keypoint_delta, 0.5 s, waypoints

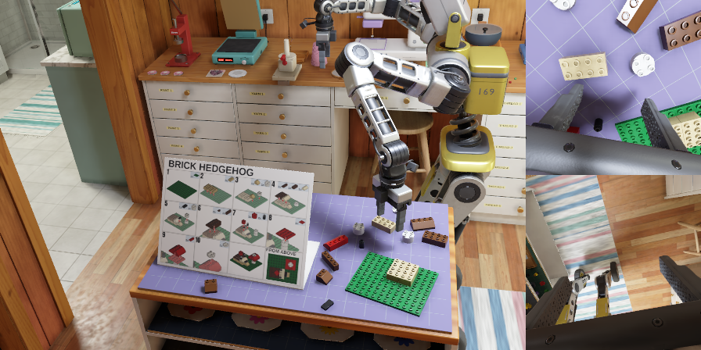R 180 790 2012, 0 100 0, 25 0 97, 110. L 277 941 1180, 0 100 -1, 44 -1 -90, 74. Base. Camera 1019, -4 55 84, 100 8 0

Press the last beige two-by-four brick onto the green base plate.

R500500500 L495521548530501518471500487 B501500500
